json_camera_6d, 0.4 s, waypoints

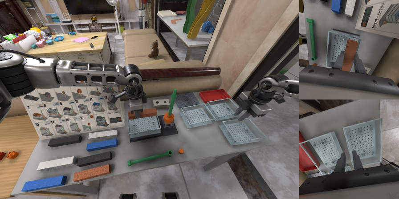R 451 84 558, 0 68 73, 14 73 -67, 22. L -58 62 523, 0 68 74, -18 -72 66, 28. Base. Camera 1313, 0 -67 -74
{"right": {"position": [0.451, 0.084, 0.558], "rotation": [0.990, -0.102, 0.099, 0.143, 0.727, -0.672], "gripper": 0.022}, "left": {"position": [-0.058, 0.062, 0.523], "rotation": [-0.983, 0.138, -0.122, -0.184, -0.725, 0.664], "gripper": 0.028}, "base": [0.000, 0.000, 0.000]}

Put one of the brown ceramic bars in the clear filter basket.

{"right": {"position": [0.452, 0.089, 0.564], "rotation": [0.990, -0.106, 0.096, 0.143, 0.729, -0.670], "gripper": 0.022}, "left": {"position": [-0.058, 0.062, 0.522], "rotation": [-0.983, 0.138, -0.121, -0.184, -0.725, 0.664], "gripper": 0.000}, "base": [0.000, 0.000, 0.000]}
